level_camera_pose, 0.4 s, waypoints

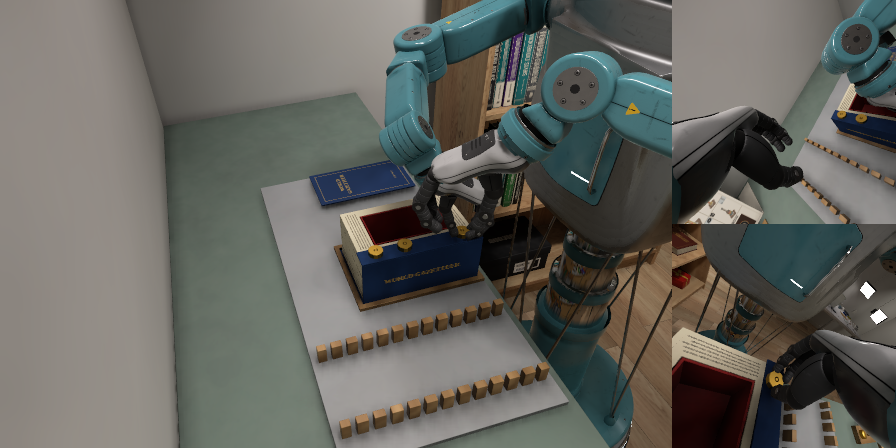R 193 620 722, 0 100 -1, 100 0 -8, 13, tips 11 32 123, 25 61 126, 5 57 123. L 132 438 527, 0 100 0, 99 0 -16, 35, tips 16 -22 124, 24 -72 126, 7 -72 125. Base. Camera 748, -3 64 77, 100 5 0
R548655430500600499600500492013t500500500i500500500m500500500 L533609382500600500599500484035t500500500i500500500m500500500 B500500500

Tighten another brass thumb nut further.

R548655431500600500593500462000t511527490i496483494m501493497
